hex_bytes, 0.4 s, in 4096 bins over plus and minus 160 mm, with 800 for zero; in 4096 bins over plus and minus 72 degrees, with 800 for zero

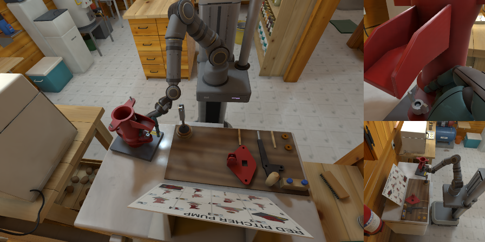R -203 621 438, -9 69 -72, -99 3 15, 50, tips 13 -4 105, 12 81 106, 5 36 62. Base. Camera 722, -7 78 63, 100 9 0

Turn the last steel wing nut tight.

7D67A67757F67F87FC4C48008008007FC8107FD800800800800800800
